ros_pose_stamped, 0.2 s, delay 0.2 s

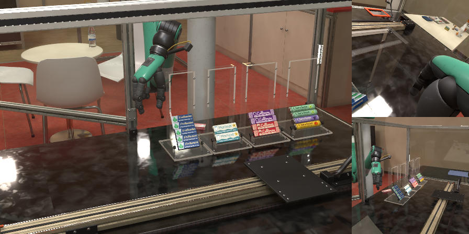R 233 425 1032, -1 10 -100, 92 39 2, 36, tips 22 20 153, 22 97 155, 8 54 93. Camera 661 1858 1582, -32 -87 -37, -94 34 -1
pose: {position: {x: 0.2325, y: 0.4249, z: 1.0316}, orientation: {x: -0.550, y: -0.834, z: -0.036, w: 0.032}}
gripper: {position: 0.0356}
thumb: {thumb_x: 0.0216, thumb_y: 0.0195, thumb_z: 0.1533}
index: {index_x: 0.0216, index_y: 0.0966, index_z: 0.1546}
middle: {middle_x: 0.0084, middle_y: 0.0544, middle_z: 0.0928}

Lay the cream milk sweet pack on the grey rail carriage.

pose: {position: {x: 0.1469, y: 0.3817, z: 1.0029}, orientation: {x: -0.449, y: -0.894, z: -0.014, w: 0.008}}
gripper: {position: 0.0294}
thumb: {thumb_x: 0.0215, thumb_y: 0.0209, thumb_z: 0.1532}
index: {index_x: 0.0216, index_y: 0.0936, index_z: 0.1547}
middle: {middle_x: 0.0084, middle_y: 0.0544, middle_z: 0.0938}
